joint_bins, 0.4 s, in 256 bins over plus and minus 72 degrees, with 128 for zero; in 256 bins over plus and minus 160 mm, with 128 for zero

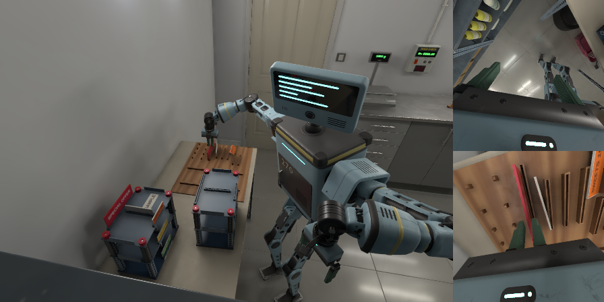R joints 83 96 -95 80 -84 68 106, 280 -699 86, -1 0 -100, -84 54 1, 15. L joints 22 109 4 131 113 -88 40, 286 392 317, 0 0 -100, 0 -100 0, 110. Torso joints 498. Base. Camera 694 671 1032, -30 -76 -58, -93 37 0

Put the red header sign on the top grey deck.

123 124 124 124 131 119 127 35 128 128 128 128 128 128 128 255 128 128 128 128
